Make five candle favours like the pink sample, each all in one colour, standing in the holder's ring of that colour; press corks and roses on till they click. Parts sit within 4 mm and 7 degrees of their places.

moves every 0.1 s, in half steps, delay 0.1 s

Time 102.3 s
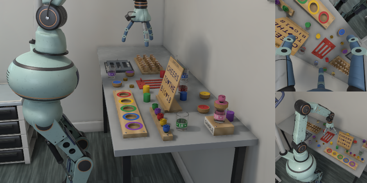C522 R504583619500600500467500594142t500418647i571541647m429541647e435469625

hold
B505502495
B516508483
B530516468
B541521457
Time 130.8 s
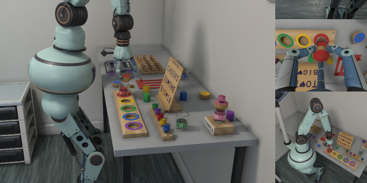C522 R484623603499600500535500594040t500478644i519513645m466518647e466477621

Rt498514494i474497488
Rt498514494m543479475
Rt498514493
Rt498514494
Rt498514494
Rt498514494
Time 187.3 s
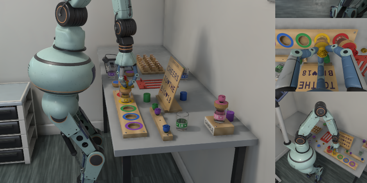C522 R488624582500600500535500593020t500484644i519510645m486507644e468482610

R499510502t500521488m528485480
R499502502
R499494502
R499488502
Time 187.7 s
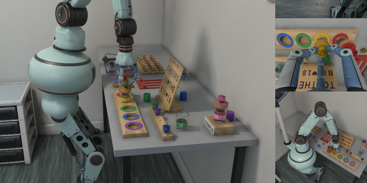C522 R488624582500600500536500593020t500484644i519511645m486506644e467481610

R500488500t500520489i471484481m526487482
Rt500515493i477487487m521490488
R501496498
hold
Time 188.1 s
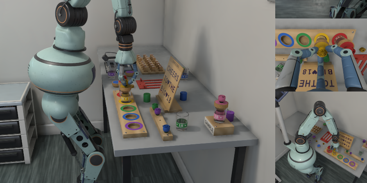C522 R488622582500600500536500593020t500483645i519511646m485506645e466480611

Ri477486487
R500500500
hold
hold
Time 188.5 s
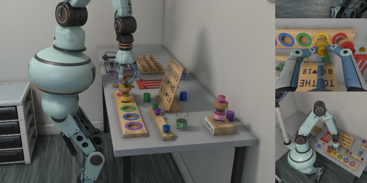C522 R488622582500600500536500593021t500483645i519511646m485506645e466480611

R500504503
R502508504
R500508503
R500506500t500512494i482489491m517493491
Rt500504498i494496497m506498497
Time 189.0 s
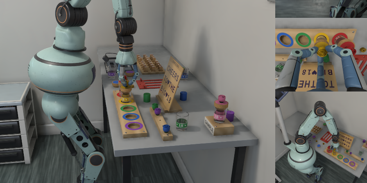C522 R488623583500600500536500593021t500483645i519511646m485506645e467481611

Rt500499500i501500500m499500500
Rt500497500i503502500m497502500
Rt500497500
hold
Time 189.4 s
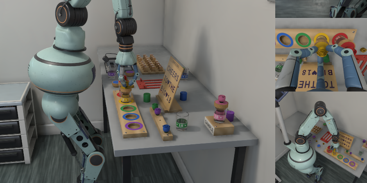C522 R488624583500600500536500593026t500480645i521512646m483507645e467481610

Ri499500500
Ri498499500
hold
hold
R499486502t500493500i504502500m494505500
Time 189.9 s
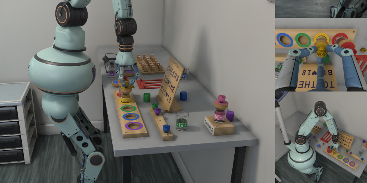C522 R488624583500600500536500593027t500479645i521512646m482508645e467481610

R501470498t500492501i505503501m493505501
R511454488t500481501i515509500m483511501
R525448474i513508500m486509501
R546464452t500488500
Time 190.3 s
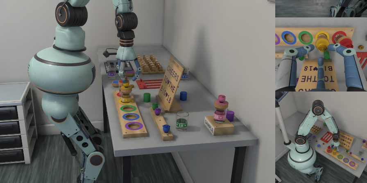C522 R490616581500600500536500593051t500466646i529516647m471515646e464478613

R566490432i505503500m495504500
R576504422
R575510421
R575510421
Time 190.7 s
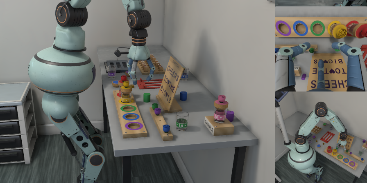C522 R504614566500600500536500593067t500458646i536521646m464521646e467482609

R575510421
R576510422
R575510424
R576510422
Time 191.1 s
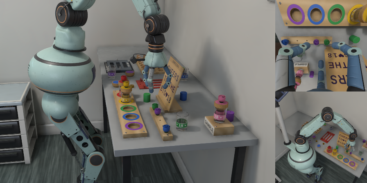C522 R521616549499600501536500593068t500458646i536521646m464521646e476494598

R575512421
R575514421
R573516427
R556528442
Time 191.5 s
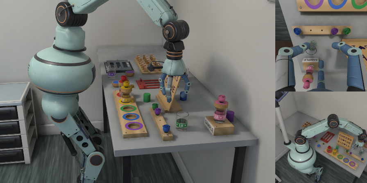C522 R537619532499600501536500593068t500458646i536521646m464521646e484512588

R540536460
R521532478
R509520492
R502510497
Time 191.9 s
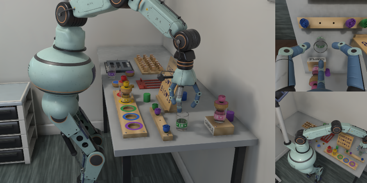C522 R544626525500600500536500593068t500458646i536521646m464521646e488529582

hold
hold
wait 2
R500508500
R502518501
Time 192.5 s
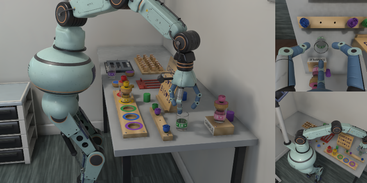C522 R544626525500600500536500593068t500458646i536521646m464521646e488530582

R502530501
R500538500
R500536500
R500532500t500505500i496498500m504498500
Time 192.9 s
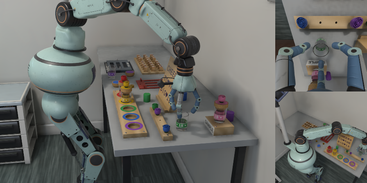C522 R545632525500600500536500593068t500458646i536521646m464521646e489533581

R500520500
R500510500i496498500m504498500
R500504500t500504500i496498500m504498500
Rt500504500i496498500m504498500
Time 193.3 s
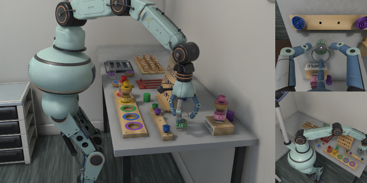C522 R544637525500600500536500593060t500462646i533519646m467519647e489536581

Rt500504500i496498500m504498500
Rt500504500i496498500m504497500
Rt500504500i496498500m504497500
Rt500504500i496497500m504498500
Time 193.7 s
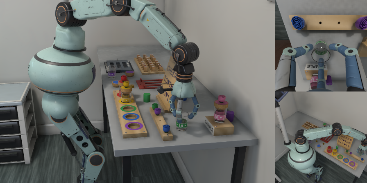C522 R544637525500600500536500593050t500467646i529517646m471517646e489537581

Rt500504500i496497500m504498500
Rt500499500i499499500m499500500
R500498500t500506498i493496497m508495497
R500488500t500512496i485491494m516491494
R499472502t500517494i480488491m522488490
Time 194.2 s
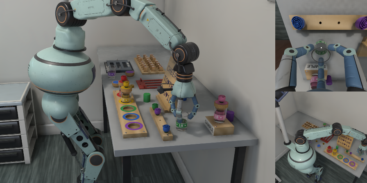C522 R544637525500600500536500593044t500470646i525515646m474515646e489536581

R484450511
R468434523500498500500t500516494m519489491
R447436537502496501500
R430448550502494501500
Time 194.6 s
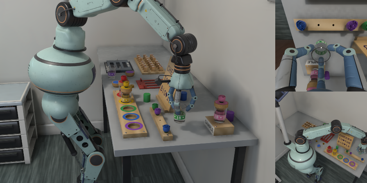C522 R540626528501600500535500594042t500470646i525514646m475514646e485519585

R418464559502492501500
R413478562500490503500
R411488561500490503500
R410490563502490501500
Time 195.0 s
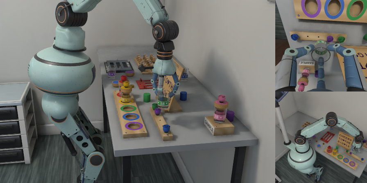C522 R524619539500600500530500596042t500471646i525514646m475514646e479503591

R410490563502490501500
R413494562502490501500
R417508560502492501500
R421526555500494503500
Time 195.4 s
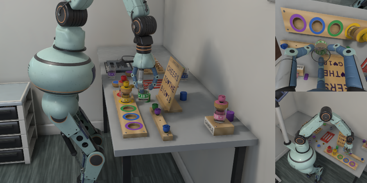C522 R505617553500600500522500597042t500471646i525514646m475514646e470489599

R439540541500496503500
R464546525502496501500
R482538514
R494522505500500500500
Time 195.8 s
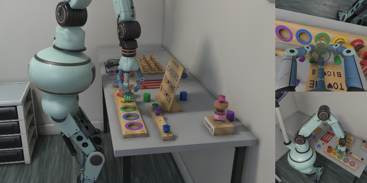C522 R492625562500600500519500598042t500471646i525514646m475514646e468487599

R499510502
Rm518488491
hold
hold
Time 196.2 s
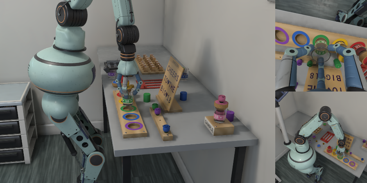C522 R491628563500600500519500598042t500471646i525514646m475514646e469489598

hold
R501506498
R503516500
R503524500
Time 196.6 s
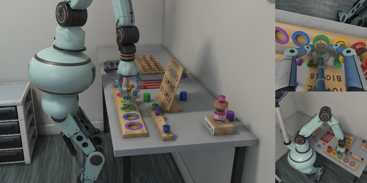C522 R491629562500600500519500598042t500470646i525514646m475514646e469489598

R502526501
R500524500
R500520500
R500514500
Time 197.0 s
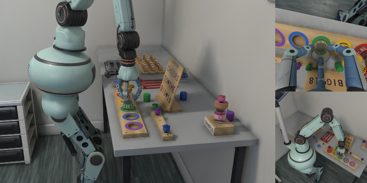C522 R491634563500600500518500598042t500470646i525514646m475514646e472493595

R500508500t500512496i486492494m514491494
Rt500504499i495497499m505497499
R500500500t500499500i501500500m499500500
Rt500497500i503501500m497501500
Rt500496500i504502500m497502500
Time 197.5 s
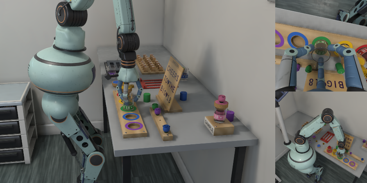C522 R491635562500600500518500598044t500470646i525515646m474515646e473494594

hold
Rm498501500
Rt500499500i502501500m498501500
Rt500499500
Rm499501500
hold
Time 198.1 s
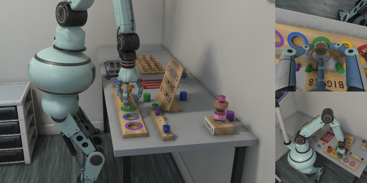C522 R491636562500600500519500598054t500465646i530517646m470517646e473494594

hold
R499488502t500496500i504502500m496503500
R499474502
R500458500t500496500
R507450500500498500500t500501500i499500500m501500500
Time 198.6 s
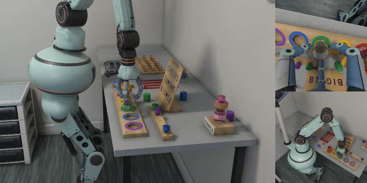C522 R491630563500600500519500598062t500461646i534519646m466520646e470490597

R530462507500492500500t500506499i493496499m507496499
R553480513500486500500t500504500i496498500m504498500
R568496523500478500500t500503499i496497499m504497499
R566506532500470500500t500509498i489493497m511493497
